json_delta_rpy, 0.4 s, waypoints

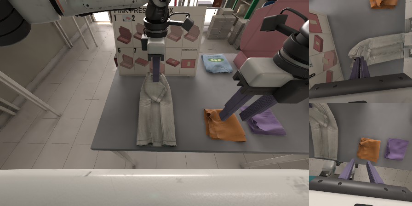R 292 -224 943, 0 0 -100, -3 -100 0, 48. L 488 -6 905, -3 0 -100, -100 3 3, 4. Base. Head 0 55. Camera 142 0 1219, 57 0 -82, 0 -100 0

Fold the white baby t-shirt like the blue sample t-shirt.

{"right": {"position": {"x": 0.0, "y": 0.1, "z": 0.0}}, "left": {"position": {"x": -32.4, "y": 0.6, "z": 18.1}, "rotation": {"roll": 0.0, "pitch": -3.2, "yaw": 0.0}, "grip": 0.05}}
